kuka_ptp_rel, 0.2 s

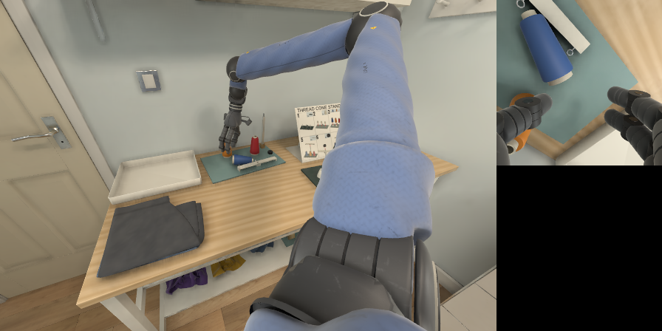R joints -21 121 10 98 -62 34 9, 678 -647 908, 9 19 -98, -30 94 16, 65, tips 0 -44 176, 15 43 178, -15 43 178. Torso joints 489. Base. Head -52 33. Camera 109 -78 1324, 52 -65 -55, -78 -62 0

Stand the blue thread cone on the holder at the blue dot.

PTP_REL {A1 2.86, A2 -4.32, A3 -2.46, A4 -1.69, A5 1.99, A6 2.81, A7 -8.62}
GRIP(65.6)
